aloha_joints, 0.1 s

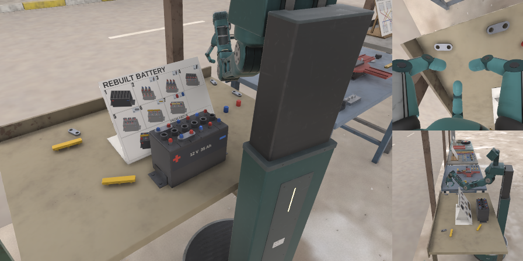R joints 19 54 77 -10 -90 -167, 638 -210 141, 4 -1 -100, -82 57 -4, 44, tips 0 -31 137, 26 15 137, -26 15 137. Torso joints 602. Base. Camera -541 484 664, 74 -35 -57, -43 -90 1
[0.326, 0.946, 1.337, -0.183, -1.566, -2.921, 0.30, 0.000, -0.031, 0.137, 0.026, 0.015, 0.137, -0.026, 0.015, 0.137, 0.602, 0.000, 0.000, 0.000]

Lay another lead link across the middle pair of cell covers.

[0.326, 0.960, 1.341, -0.182, -1.583, -2.925, 0.30, 0.000, -0.031, 0.137, 0.026, 0.015, 0.137, -0.027, 0.016, 0.137, 0.586, 0.000, 0.000, 0.000]
